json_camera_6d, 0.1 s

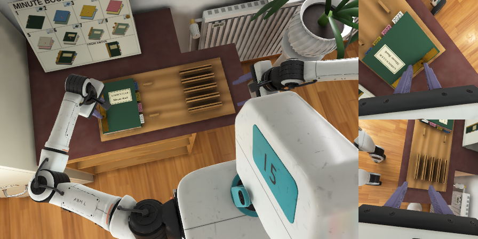R 212 -94 985, -34 12 93, -21 -98 5, 65. L -305 -33 1094, 0 27 96, -37 89 -25, 34. Base. Camera 1913, 0 -26 -96
{"right": {"position": [0.212, -0.094, 0.985], "rotation": [-0.915, 0.182, -0.360, -0.212, -0.976, 0.045], "gripper": 0.065}, "left": {"position": [-0.305, -0.033, 1.094], "rotation": [0.928, 0.358, -0.103, -0.373, 0.894, -0.248], "gripper": 0.034}, "base": [0.000, 0.000, 0.000]}

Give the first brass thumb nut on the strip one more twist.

{"right": {"position": [0.212, -0.094, 0.986], "rotation": [-0.915, 0.182, -0.359, -0.212, -0.976, 0.046], "gripper": 0.065}, "left": {"position": [-0.311, -0.060, 1.099], "rotation": [1.000, 0.022, -0.011, -0.024, 0.964, -0.266], "gripper": 0.034}, "base": [0.000, 0.000, 0.000]}
